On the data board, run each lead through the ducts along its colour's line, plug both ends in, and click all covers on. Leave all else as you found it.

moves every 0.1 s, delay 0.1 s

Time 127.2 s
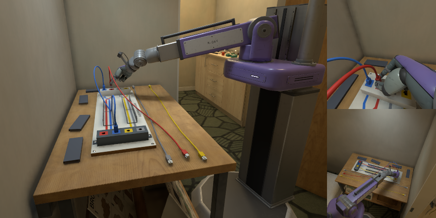C521 R426568541434574483476501597000t516536622i516559622m507532570r492529564l483531556e492527519

hold
hold
hold
hold
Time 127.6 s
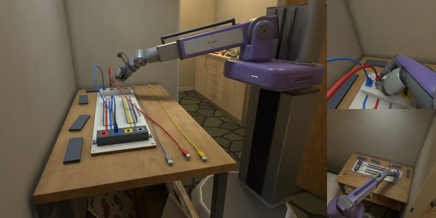C521 R426568541434574483476501597000t516536622i516559622m507532570r492529564l483531556e492527519

hold
hold
R501501501500500503500
R502503501500499505500
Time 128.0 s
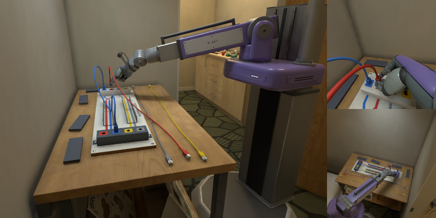C521 R426568541434573483476501597000t516536622i516560622m507532570r492529564l483531556e492527519

R502504500500499505500
R502503500500499504500t503522490i503484495
R501503500500500502500
R501503501
